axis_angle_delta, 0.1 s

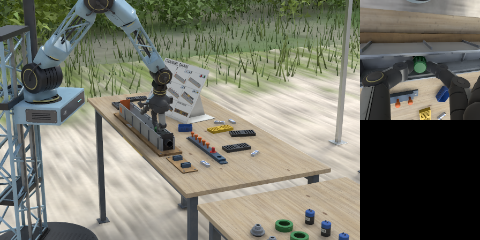R 543 145 83, -11 23 -97, -50 83 25, 20, tips 0 -23 175, 30 126 156, 0 20 177, -30 125 157. Base. Camera 1034 -2410 925, -14 94 -30, 99 15 0

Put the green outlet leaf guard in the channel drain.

position: 0.1 0.0 -0.5; rotation: 0.39 -0.92 -0.03 0.1; gripper: 0.5; thumb: 0.0 1.9 -0.7; index: 0.0 0.1 -0.1; middle: 0.0 -2.8 -1.2; ring: 0.0 0.1 -0.1
base: 0.0 0.0 0.0
